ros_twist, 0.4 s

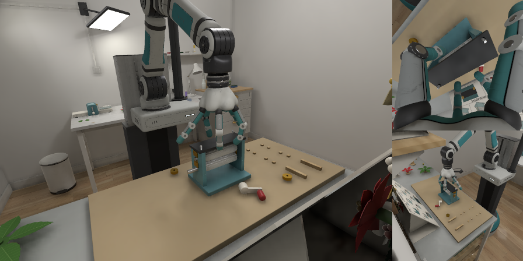R 573 12 156, -1 2 -100, 100 0 -1, 81, tips 0 -50 146, 111 -36 131, 27 40 147, -28 39 147, -110 -36 132. Base. Camera 1000 -302 373, -82 46 -34, 50 86 -6

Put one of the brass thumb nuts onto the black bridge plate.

twist: {linear: {x: 0.000, y: 0.000, z: 0.059}, angular: {x: 0.00, y: 0.00, z: 0.00}}
gripper: {position: 0.085}
thumb: {thumb_x: 0.000, thumb_y: 0.006, thumb_z: 0.000}
index: {index_x: 0.000, index_y: 0.000, index_z: 0.000}
middle: {middle_x: -0.003, middle_y: -0.001, middle_z: 0.000}
ring: {ring_x: 0.000, ring_y: 0.000, ring_z: 0.000}
little: {little_x: 0.000, little_y: 0.000, little_z: 0.000}
cmd_vel: {linear: {x: 0.000, y: 0.000}, angular: {z: 0.000}}
